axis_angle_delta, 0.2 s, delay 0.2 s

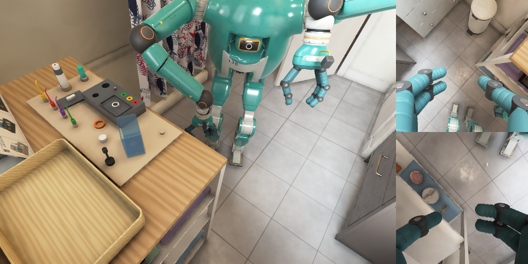R 405 -133 638, -6 -3 -100, -42 91 0, 43, tips 0 -36 135, 12 25 130, -12 25 130. L 538 161 1034, 36 8 -93, 21 -98 0, 45, tips 0 32 146, 12 -30 147, -12 -30 147. Base. Camera 1074 -36 1451, -64 -11 -76, -20 98 4

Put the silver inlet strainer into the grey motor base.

right position: 1.9 0.7 -6.2; rotation: 0.33 -0.75 0.57 4.1; gripper: 3.2; thumb: 0.0 0.6 -0.4; index: 0.0 -0.1 0.0; middle: 0.0 -0.1 0.0
left position: 0.0 0.0 0.0; gripper: 4.5; thumb: 0.0 0.0 0.0; index: 0.0 0.0 0.0; middle: 0.0 0.0 0.0
base: 0.0 0.0 0.0
